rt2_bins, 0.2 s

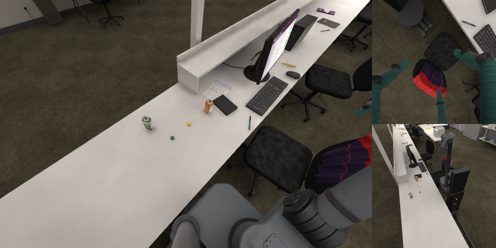R 590 -52 421, 0 0 -100, 0 100 0, 128. Base. Head 47 59. Camera -14 218 803, 35 38 -86, 73 -68 0

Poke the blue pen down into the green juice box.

0 128 138 117 128 128 128 80 128 128 128 128 128
